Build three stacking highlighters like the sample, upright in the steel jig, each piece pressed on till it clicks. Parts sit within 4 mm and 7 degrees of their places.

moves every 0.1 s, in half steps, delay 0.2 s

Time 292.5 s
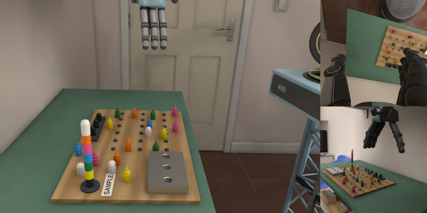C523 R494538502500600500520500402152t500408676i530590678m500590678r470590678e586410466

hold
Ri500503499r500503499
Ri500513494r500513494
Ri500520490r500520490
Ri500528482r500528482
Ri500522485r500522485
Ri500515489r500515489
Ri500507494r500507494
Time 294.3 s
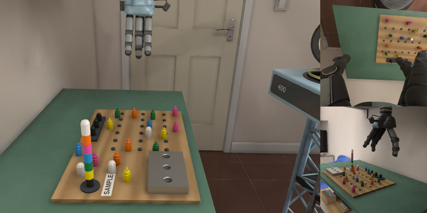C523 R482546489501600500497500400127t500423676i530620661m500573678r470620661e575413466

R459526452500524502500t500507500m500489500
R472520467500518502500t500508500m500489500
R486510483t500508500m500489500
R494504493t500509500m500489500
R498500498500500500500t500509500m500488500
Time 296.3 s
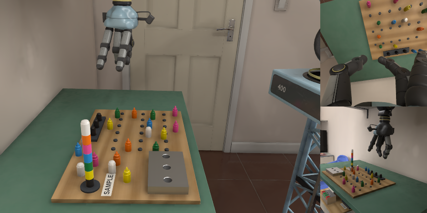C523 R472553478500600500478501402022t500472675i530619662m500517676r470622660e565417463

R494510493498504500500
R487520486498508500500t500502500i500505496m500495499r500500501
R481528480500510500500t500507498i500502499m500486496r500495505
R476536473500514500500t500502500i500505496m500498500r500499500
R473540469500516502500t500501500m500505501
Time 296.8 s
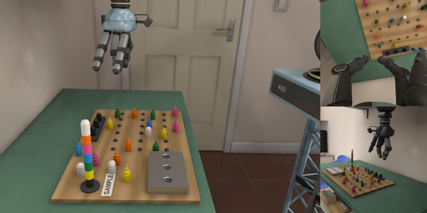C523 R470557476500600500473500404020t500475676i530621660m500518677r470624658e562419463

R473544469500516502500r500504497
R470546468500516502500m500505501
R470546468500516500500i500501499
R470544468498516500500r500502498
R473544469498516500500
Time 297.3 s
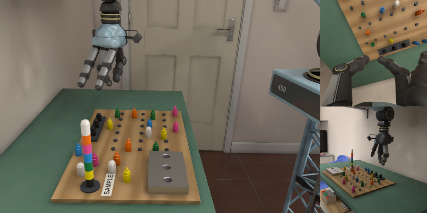C523 R462568468500600500459500409023t500476675i530624657m500522678r470624657e551425461

R473542471500514502500
R473538471500512502500
R478532474500512502500
R486524483500510502500
R489516488500506502500t500499500m500501500
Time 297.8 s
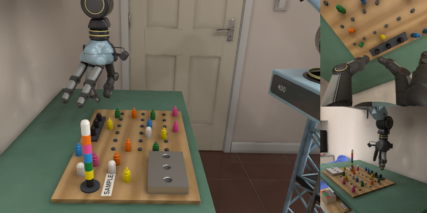C523 R455578460500600499448499415023t500476675i530625657m500522678r470625657e541432458

R494508493t500497500m500502500
hold
hold
R500500500
hold
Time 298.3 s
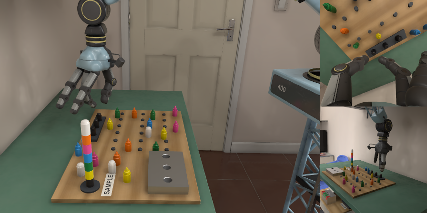C523 R454581458499600500445499416027t500474675i530625657m500524678r470625657e539433456

hold
R500502500
R500514500500500498500
R498530498
R498542498
R500544498
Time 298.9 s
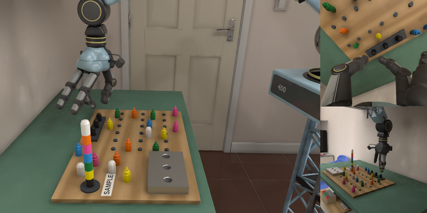C523 R454582458499600500445499416028t500473675i530625657m500524678r470625657e538434457

R500536500
R500524502
hold
R500502500
hold
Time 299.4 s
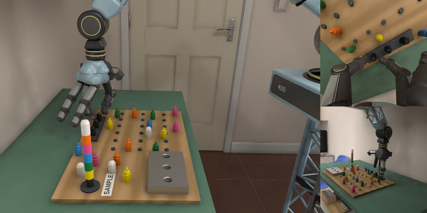C523 R454592458500600499445499416028t500473675i530625657m500524678r470625657e533439457

Rt500503500m500497500
Rt500504500m500496500
Rm500496500
Rt500504500m500495500
Rt500504500m500496500
Rt500504500m500496500
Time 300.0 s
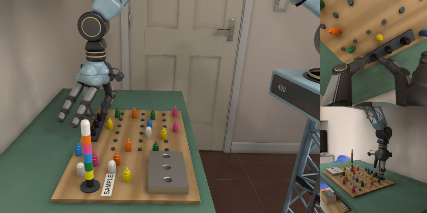C523 R453592458500600499445499416021t500476675i530625657m500520678r470625657e533439457

Rt500504500m500495500
Rt500499500m500498499
Rt500502499i500497503m500494498r500497503
Rt500505498i500493506m500490496r500493506
R500490500t500506498i500493506r500493506
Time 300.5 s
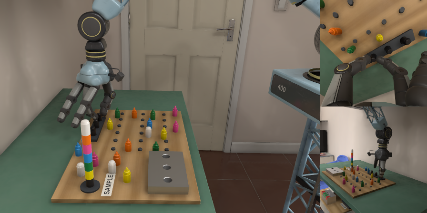C523 R453592458500600499445499416015t500479676i530625657m500517678r470625657e533439457

R502468498t500507498i500492506r500492506
R510452488498502500500i500492506r500492506
R526448470i500492506r500492506
R542458448500502500500i500492505r500492505
R556472428i500492505r500492505
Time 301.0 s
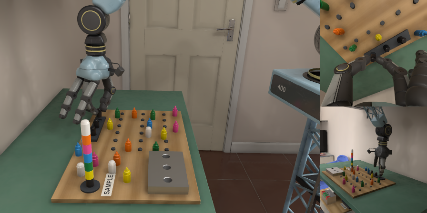C523 R454586457499600499445499416013t500480676i530615665m500515677r470615664e536436457

R564486419502502498500i500492505r500492505
R566494416500504498500i500492505r500492505
R566498416500504498500i500493504r500492504
R566498416
R568498416500502498500
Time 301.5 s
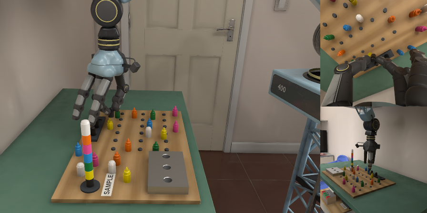C523 R468580439499600499443499418013t500480676i530603673m500515677r470604672e546425446

R568496416500504498500r500496502
R566496418
R566498416500502500500
R566498416500502500500
R566496416500504498500
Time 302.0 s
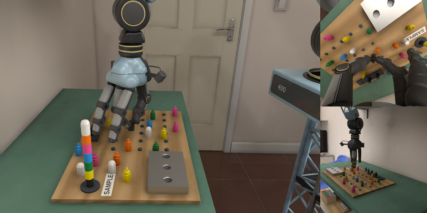C523 R486579417499600500441499419013t500480676i530599675m500515677r470596676e554418434

R566496418
R563498421500502498500
R553500433500502500500
R540502450
R522502471
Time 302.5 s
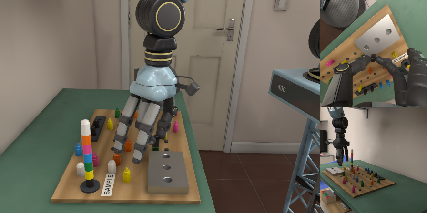C523 R504579394500600500439500421013t500480676i530599675m500515677r470595677e563413420

hold
R502500498
hold
hold
R498510500503502495500
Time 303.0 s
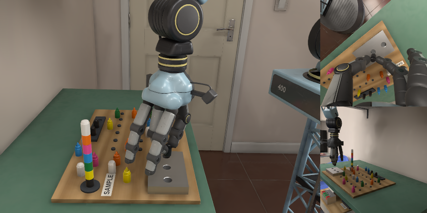C523 R508579389499600500438500421013t500480676i530599675m500515677r470595677e564413418

R498522500507502492500
R498532498
R500532500
R500526502502500500500
R500522500
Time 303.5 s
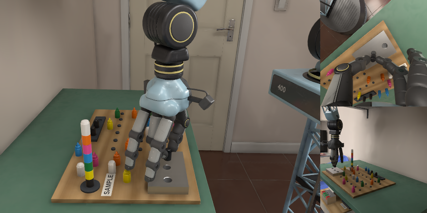C523 R508583388503600503438504422013t500480676i530599675m500515677r470595677e559415415

R500516498
R500510500
R500506502
hold
hold
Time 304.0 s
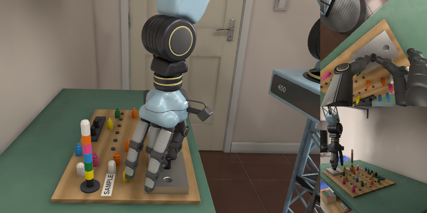C523 R508588389503600504438505422013t500480676i530599675m500515677r470595677e555418413

hold
R500504500
R500508500t500505498i500499500m500494498
R500508500t500502499m500498499
Rt500499500i500501500m500501500
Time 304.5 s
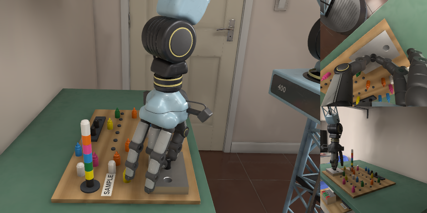C523 R508589389503600504438505422013t500480676i530599675m500515677r470595677e554419413

Ri500501500
Rt500499500
Rt500499500m500501500
Rt500496500m500503500
Rt500494500i500508495m500507500r500510495
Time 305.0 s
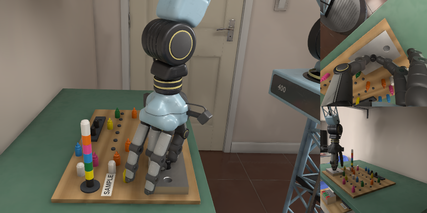C523 R508590389503600504438505422016t500478676i530599675m500517678r470595677e554419413

Rt500495500i500514491r500517491
Rt500498500i500519487r500521487
R500496500i500515489r500519487
R498484502i500512491r500513490
R492472510i500508494r500509493
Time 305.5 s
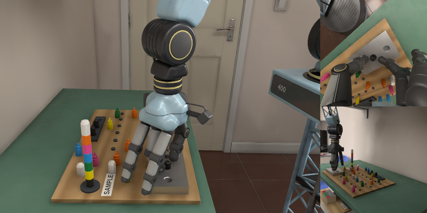C523 R508590389503600504438505422027t500473676i530611667m500524678r470609669e554419413

R473470528498500500500
R453476549
R437486567498500500500r500501499
R430494573498500502500i500501499r500501499
R429500577
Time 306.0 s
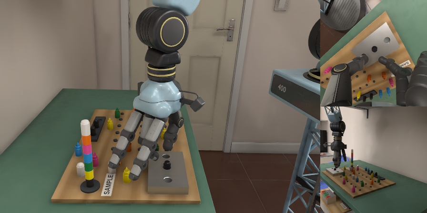C523 R503584394503600503438504422028t500473676i530624658m500524678r470624658e556417418

R429502577
R427500577498500502500
R426500575i500502498e471522553
R428500575498500502500
R428502575
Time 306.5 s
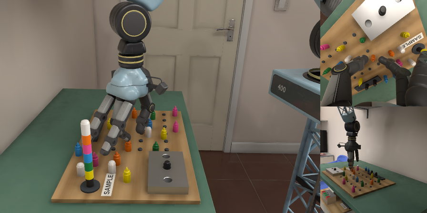C523 R484583414502600502438503422028t500473676i530623658m500524678r470625657e549421430

R428502575499500504500
R428502575
R430500575
R435500567498500502500
R450500554
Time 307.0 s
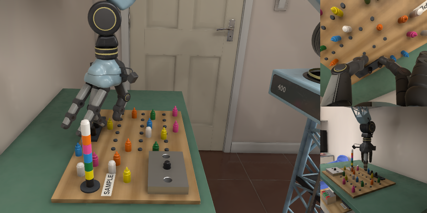C523 R465584433500600500438500421028t500473676i530623659m500524678r470625657e541428443

R467500538
R483500516
hold
hold
hold
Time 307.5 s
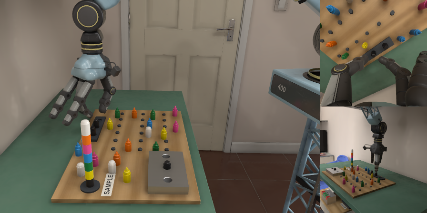C523 R454584446500600499438499421028t500473676i530623659m500524678r470625657e536434450

R500512500
R500522500500502502500
R500532500
R500532500
R500528500
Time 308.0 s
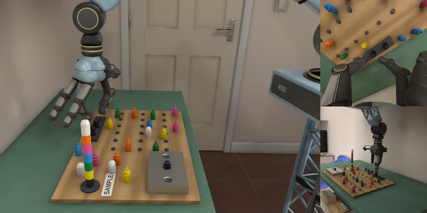C523 R454587446499600500437499422028t500473676i530623659m500524678r470625657e535436450

R500518500
hold
hold
Rt500502500i500502498m500499500
Rt500505500m500495500
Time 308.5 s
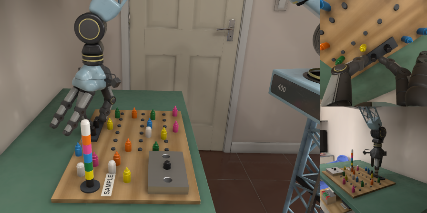C523 R454592446499600500438499422028t500473676i530623659m500524678r470625657e533438450

hold
Rt500505500m500495500
Rt500505500m500495500
Rt500505500m500495500
Rt500505500m500495500
Rt500502499m500497499r500499501
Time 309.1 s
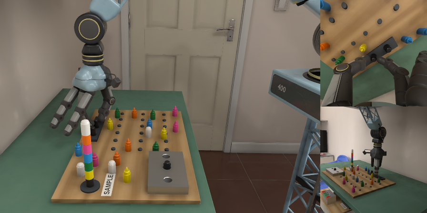C523 R454592446499600500438499422017t500479676i530622660m500519678r470625657e533438450

Rt500504498i500499500m500492497r500496504
Rt500506497i500495504m500490495r500493506
R500498500i500492506r500492507
R502480498t500507497i500493505m500489496r500490508
R507462494t500507498i500496503m500490497r500492506
R528454478500502500500i500499500
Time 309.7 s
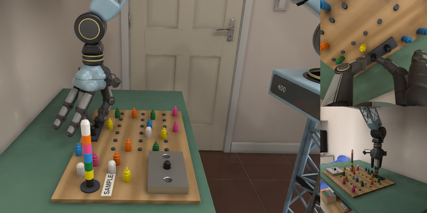C523 R454591446499600500438499422013t500481676i530612668m500516677r470616664e533438450

R550458458500504500500i500501499r500496503
R571470442500506498500
R582478433502508498500
R585486430502508498500
R589488428500508498500
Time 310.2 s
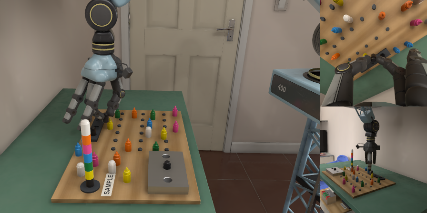C523 R467581434499600500434499425013t500481676i530604673m500517678r470609670e544426443

R589490429500508498500
R588490432500508498500
R587490430500508498500
R585490430500508498500
R583492431500506498500
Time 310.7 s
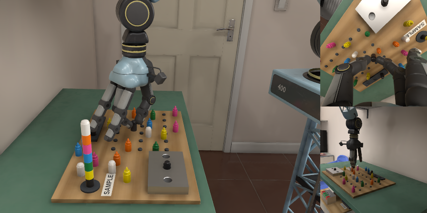C523 R488579418499600500429499429013t500481676i530603673m500517678r470609670e554418433

R578496436500506498500
R559504452500506498500
R536508470
R515508486
hold
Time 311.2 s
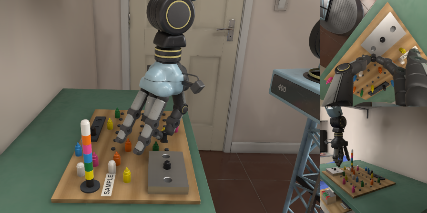C523 R507578402499600501425500433013t500481676i530603673m500517678r470609670e565412423

hold
hold
R500512500498500498500
R500524500
R498532502
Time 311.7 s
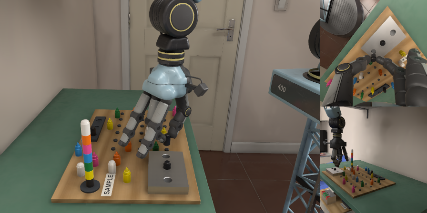C523 R508579401500600500425500433013t500481676i530603673m500517678r470609670e565412423

R498530500
R500526500
R500522500
R500516500
R502512500
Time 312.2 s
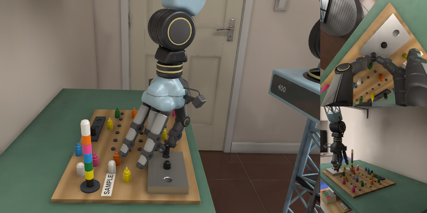C523 R508587401500600499425500433013t500481676i530603673m500517678r470609670e557416422

R500506500
hold
hold
hold
R500504500
R500508500t500505498i500504498m500492497
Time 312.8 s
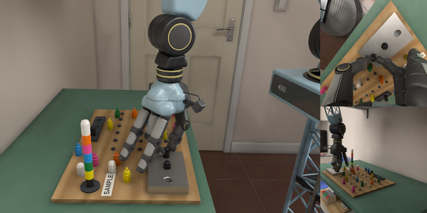C523 R508589401500600499425500433013t500481676i530603673m500517678r470609670e556417421

Rt500502499i500501499m500497499
R500502500t500499500i500499500m500501500
Ri500499501
Rt500499500i500496502m500501500
Rt500499500i500497502m500501500
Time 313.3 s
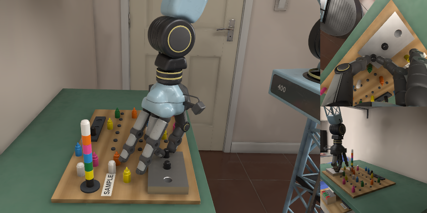C523 R508590401500600499425500433015t500480676i530603673m500518678r470609670e555417421

Rt500497500i500501500m500503500r500502499
Rt500494500i500509494m500506500r500506495
Ri500516489r500507495
Ri500512492r500506496
Ri500517487r500513490
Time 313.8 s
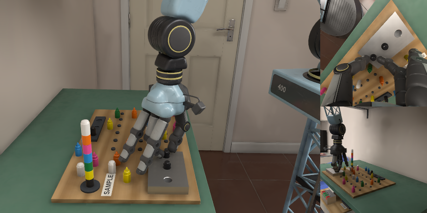C523 R508590401500600499425500433023t500476676i530605672m500522678r470610669e555417421

Ri500510492r500509492
R500498502i500507494r500507494
R497484503i500504496r500505496
R488470509
R460468523i500504497
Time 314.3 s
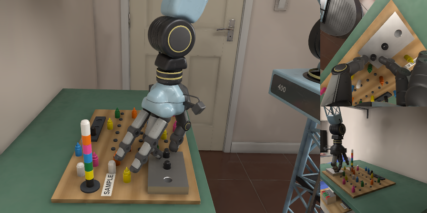C523 R508590401500600499425500433028t500473676i530622660m500525678r470621660e555417421

R433478539500498500500i500503497
R411490550500496500500i500504496
R404496556500494500500i500502498r500502498
R402500558i500501499
R403502560500496502500
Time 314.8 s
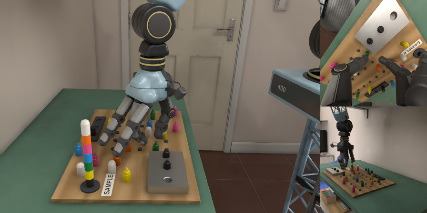C523 R493583410500600499427500432028t500473676i530624657m500525678r470623659e552419429

R404502558500496502500
R404500558500496502500
R404500556500496502500
R409502552500496502500
R429502542500496502500
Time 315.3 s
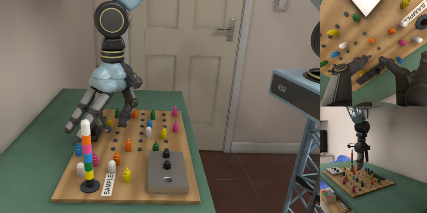C523 R470584424501600499429500429028t500473676i530625657m500525678r470623659e543426437

R453500529
R478498513
R493500504
hold
hold
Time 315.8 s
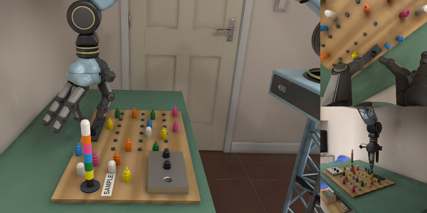C523 R454584433500600499431500427028t500473676i530625657m500525678r470623659e535434443

R502510500500500502500
R500522500
R500532500
R500532500500498502500
R502526500
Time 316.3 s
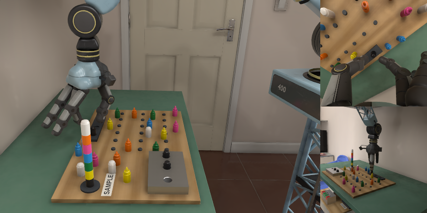C523 R454588433499600500431499427028t500473676i530625657m500525678r470623659e533435443

R502518500
hold
hold
R500500500t500502500m500498500r500502498
Rt500506500m500494500
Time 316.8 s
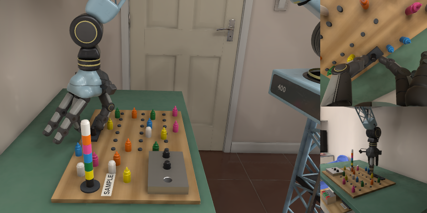C523 R454592433498600500432499427028t500473676i530625657m500525678r470623659e532437442

hold
Rt500506500m500494500
Rt500506500m500494500
Rt500505500m500494500
Rt500502499m500497498
Rt500504498i500496504m500492497r500500499
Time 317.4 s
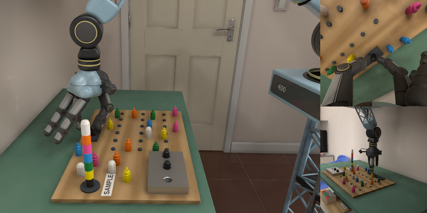C523 R454592433498600500432499427015t500480676i530625657m500518679r470622659e532437442

R500496500t500507497i500493506m500489495r500496504
R502480500i500493506r500492506
R507462496i500492506m500489496r500492506
R530454485i500492506r500492506
R555460472500498498500t500508497i500492506r500492505
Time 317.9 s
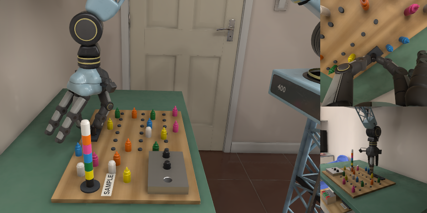C523 R454588433498600500432499427013t500481676i530617663m500517678r470614666e534435442

R577470457502494498500i500492505r500493504
R587480446502492500500i500492505r500496502
R591488437500492500500i500492505r500494503
R588490436500494498500i500492505r500493504
R585490430500494498500
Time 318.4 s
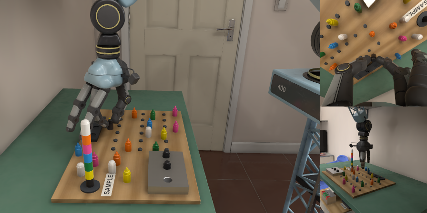C523 R471581423498600500435499424013t500481676i530606670m500517678r470605671e544425437

R580490423500494498500i500496502r500495502
R577490420500492498500
R570492417500492498500
R567492414500494498500i500498501r500497501
R562492409500494498500
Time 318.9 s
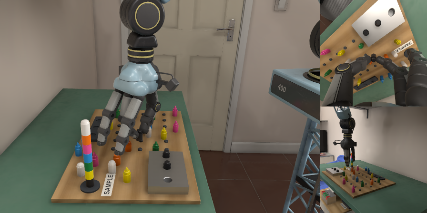C523 R492579404499600500440499420013t500481676i530599675m500517678r470597675e556417428

R556492408500494498500
R547496414500494498500
R535504435500496498500
R520512459500496498500
R508510482
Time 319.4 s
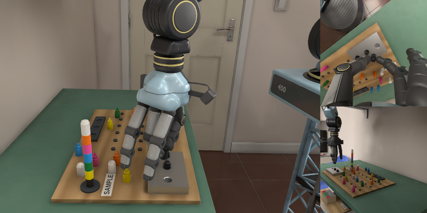C523 R507577381499600501444500417013t500481676i530598676m500517678r470595676e563413416

hold
hold
R500500500
R500502500
R500512500
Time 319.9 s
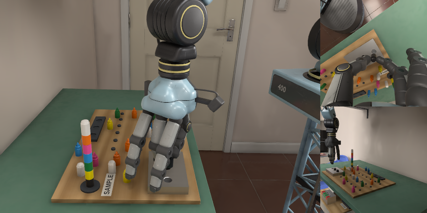C523 R508579377500600500445500416013t500481676i530598676m500517678r470595676e562414413

R498522500502500498500
R498530500
R500530500
R502526500
R500522500
